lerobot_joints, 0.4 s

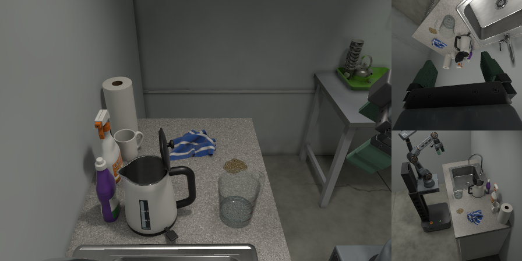R joints -23 -25 95 -26 103 -137, 292 14 516, 24 -35 -90, 48 85 -20, 92. Torso joints 584. Camera 546 368 784, -1 -81 -59, -100 1 0
{"j1.pos": -23.3, "j2.pos": -25.4, "j3.pos": 95.3, "j4.pos": -25.6, "j5.pos": 103.4, "j6.pos": -137.2, "grip.pos": 97, "t1.pos": 584.1}

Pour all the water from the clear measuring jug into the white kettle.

{"j1.pos": -10.3, "j2.pos": -15.1, "j3.pos": 93.0, "j4.pos": -23.0, "j5.pos": 106.1, "j6.pos": -118.7, "grip.pos": 36, "t1.pos": 584.1}
